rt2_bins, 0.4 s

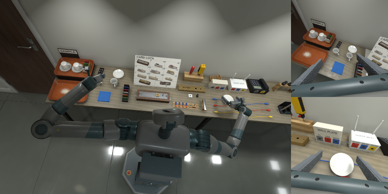R 630 -648 79, 81 11 -57, 13 -99 0, 128. L 427 520 390, 65 20 -73, 47 -86 18, 128. Base. Camera -253 120 1427, 49 1 -87, 13 -99 6

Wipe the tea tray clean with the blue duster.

0 132 118 112 128 129 182 0 128 128 128 128 128 128 0 128 128 128
